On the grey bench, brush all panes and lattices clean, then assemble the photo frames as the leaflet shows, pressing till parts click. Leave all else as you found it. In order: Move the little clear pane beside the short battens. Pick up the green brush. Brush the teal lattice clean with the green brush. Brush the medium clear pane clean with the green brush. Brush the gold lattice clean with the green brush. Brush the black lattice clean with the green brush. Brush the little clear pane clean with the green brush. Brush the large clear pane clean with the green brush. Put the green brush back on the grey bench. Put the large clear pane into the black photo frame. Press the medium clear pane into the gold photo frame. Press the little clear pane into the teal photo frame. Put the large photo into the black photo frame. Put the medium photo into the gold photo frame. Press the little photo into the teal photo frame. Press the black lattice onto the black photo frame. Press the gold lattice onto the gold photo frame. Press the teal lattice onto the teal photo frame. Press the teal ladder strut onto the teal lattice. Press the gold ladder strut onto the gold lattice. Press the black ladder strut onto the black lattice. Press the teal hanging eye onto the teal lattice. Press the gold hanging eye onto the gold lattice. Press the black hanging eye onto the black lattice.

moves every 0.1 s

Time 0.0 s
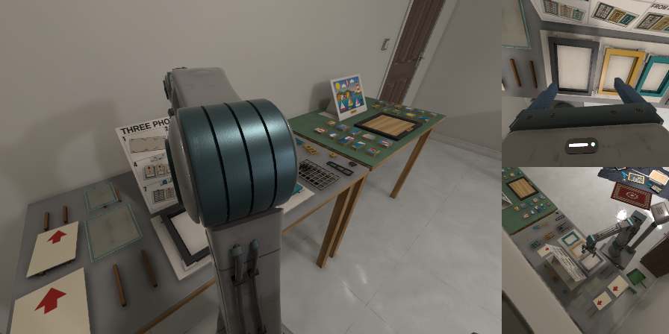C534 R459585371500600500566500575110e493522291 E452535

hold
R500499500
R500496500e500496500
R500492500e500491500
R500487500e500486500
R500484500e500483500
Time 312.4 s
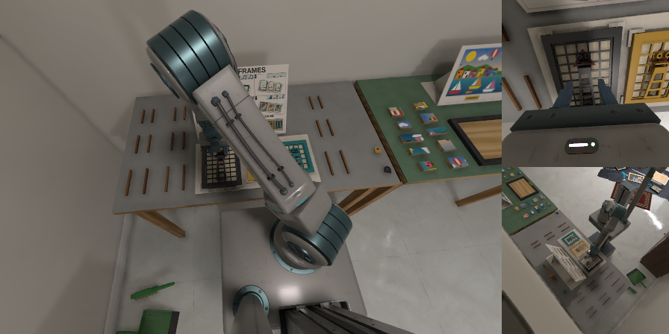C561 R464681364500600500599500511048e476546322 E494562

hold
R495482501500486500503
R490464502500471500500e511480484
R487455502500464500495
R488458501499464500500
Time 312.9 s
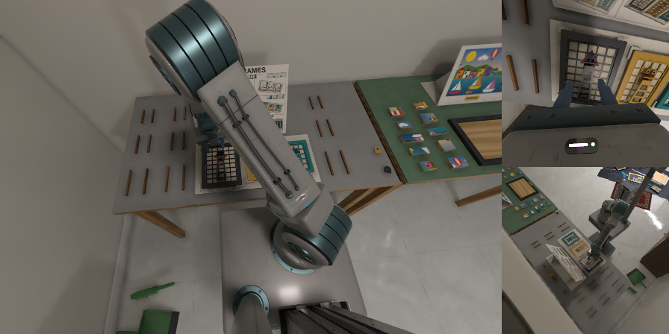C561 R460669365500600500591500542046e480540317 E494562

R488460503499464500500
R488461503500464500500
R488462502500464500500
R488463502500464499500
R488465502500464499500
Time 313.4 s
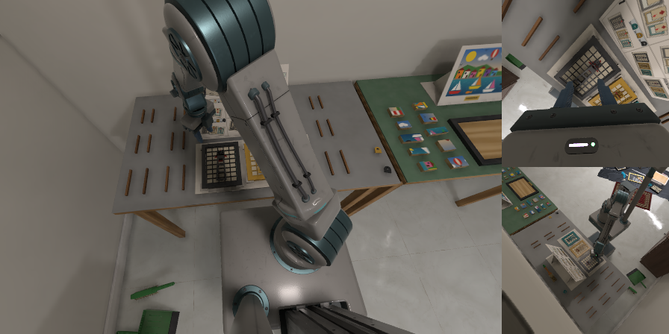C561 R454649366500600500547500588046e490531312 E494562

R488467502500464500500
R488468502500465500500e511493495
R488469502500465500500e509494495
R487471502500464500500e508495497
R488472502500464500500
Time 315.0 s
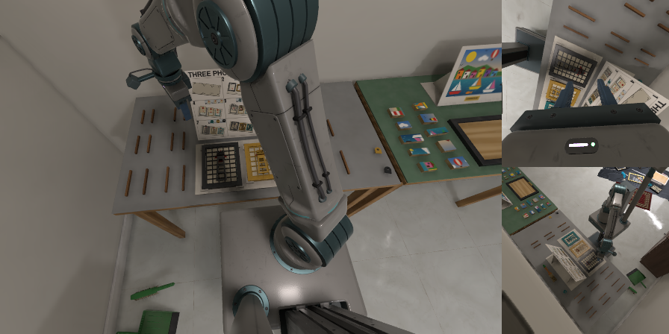C561 R443623368500600500443500582046e498526311 E494562

B534500500
B545500501
B554500501
B561500501
B566500500
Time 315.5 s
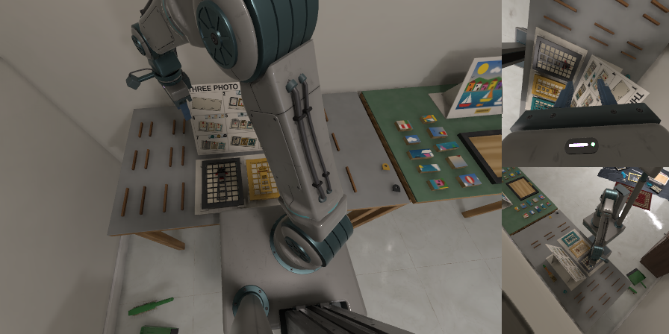C561 R443623368500600500443500582046e498526310 E494562

B569500500
B570500500
B568500501
B564500501
B559500501
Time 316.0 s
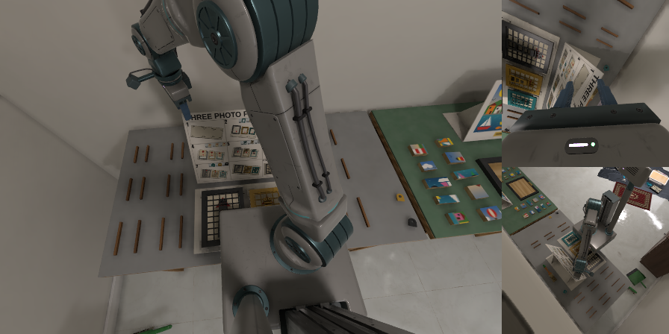C561 R444623367500600500443500582046e498526310 E494562

B551500501
B542500500
B531500500
B520500500
hold
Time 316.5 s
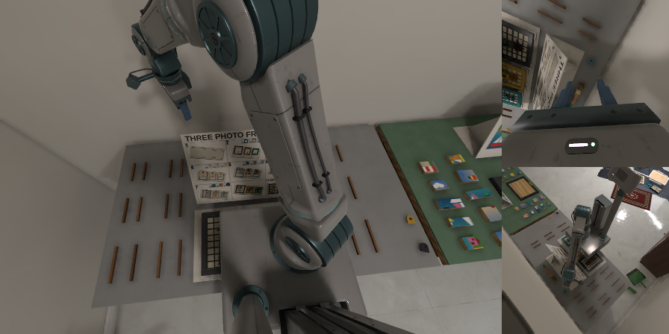C561 R444624367500600500443500582046e498526310 E494562

hold
hold
hold
hold
hold
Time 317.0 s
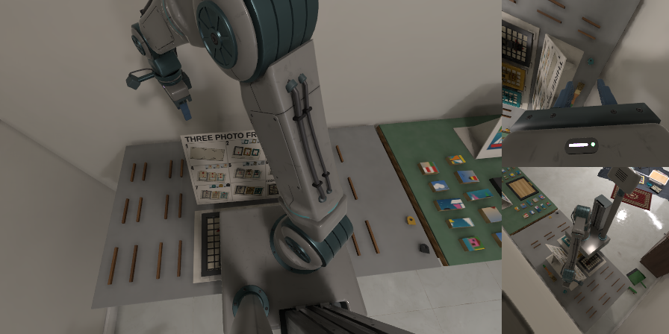C561 R443623367500600500443500582046e498526310 E494562

hold
hold
R500502502
R500514509
R501528517
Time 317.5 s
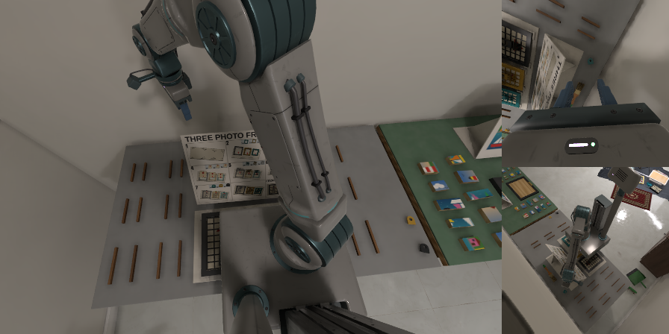C561 R443625369500600500443500582046e497527312 E494562

R501538520
R501540518
R500541511
R500544506
R500546502500499500500
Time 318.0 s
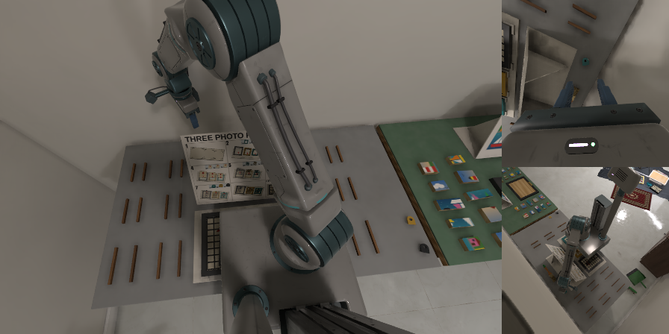C561 R444644376500600500443500582046e491536323 E494562

R500547500
R500547499
R500546499e484522514
R500544500e484522512
R500540500
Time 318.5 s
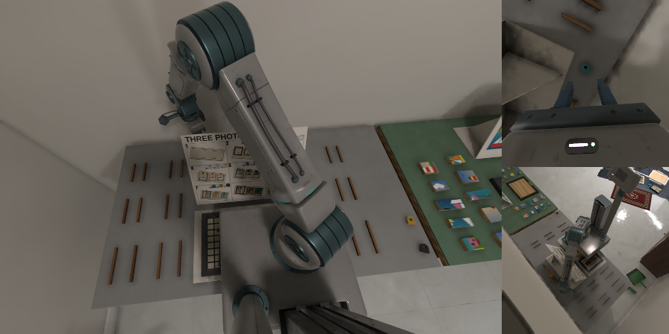C561 R443670376500600500442500581046e483548331 E494562

R501534500
R501528500
R501526500
R500524500
R500515500
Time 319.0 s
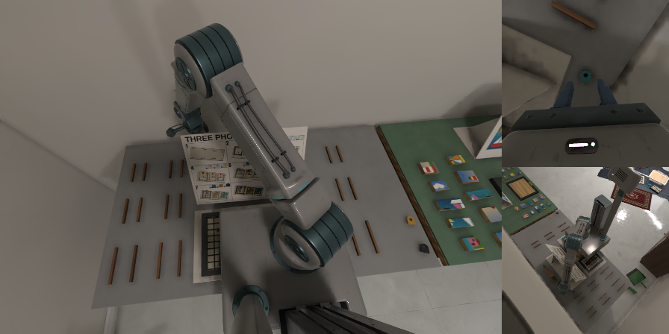C561 R444686376500600500442500582046e479557336 E494562

R500505500
hold
hold
hold
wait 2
R500510500498498503500
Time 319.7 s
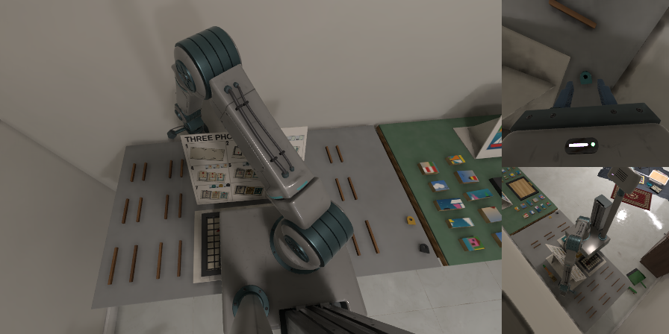C561 R444687376500600500442500582046e478558337 E494562

R499520499497497505500
R500524500497497505500
R499520500497497504500
R499517500
R500514500
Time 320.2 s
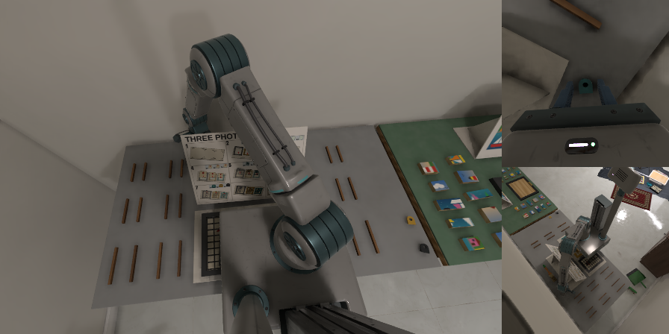C561 R443697376493600495438500579046e482566345 E494562

R500508499
hold
hold
R500500500500500500460
R500500500500500500460
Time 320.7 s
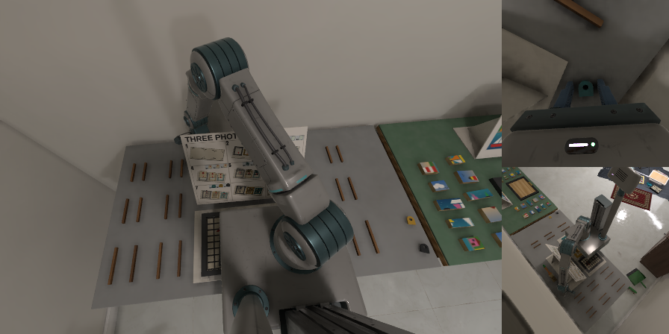C561 R443699376493600495438500579041e481567345 E494562

R500500500500500500460
hold
R500498500
R500489500
R500478500
R500472500
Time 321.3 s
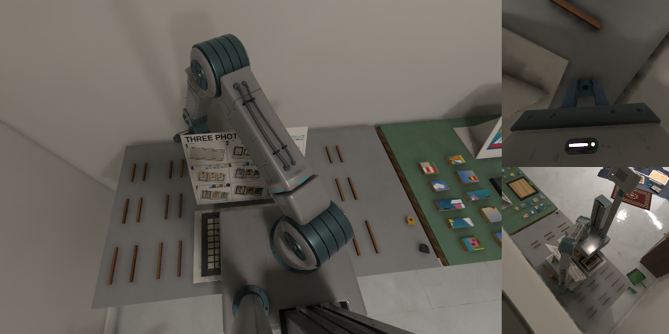C561 R443695376493600495438500579027e482564344 E494562

R500474500
R500484500
hold
hold
hold
hold
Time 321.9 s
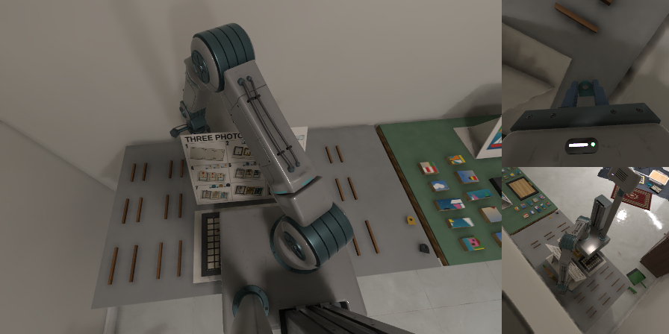C561 R443688376493600495438500579027e484559342 E494562

R500487500
R500473500
R500462500e508475484
R501458499
R500452500
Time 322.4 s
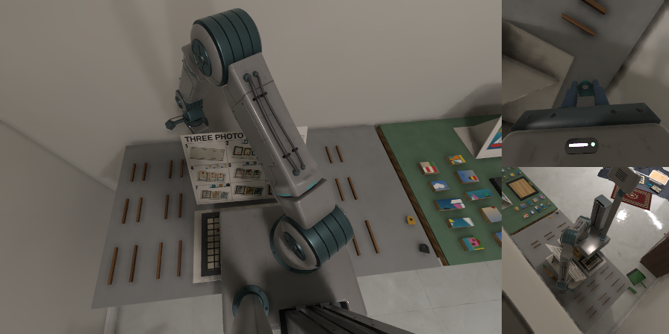C561 R443674376493600495438500579027e487550337 E494562

R500447500
R500445500
R500445500
R500445500
R502446499
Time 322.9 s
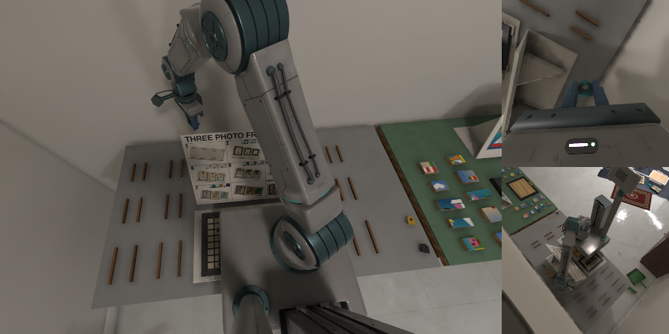C561 R443646376493600495438500578027e496536326 E494562

R506449495
R511453491
R518457485e518477472
R522463482
R515478487
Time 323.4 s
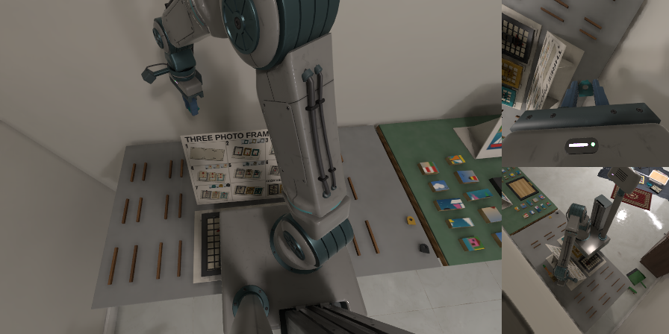C561 R450623370493600495438499578027e505525313 E494562

R506493495
hold
hold
hold
B494500500
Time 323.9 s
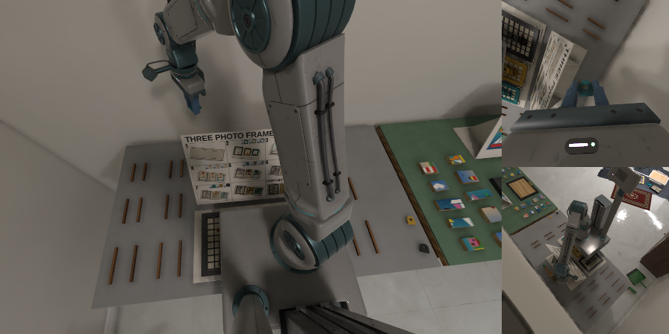C561 R451621369493600495438500578027e506524312 E494562

B484500500
B471500500
B460500500
B451500500
B443500499
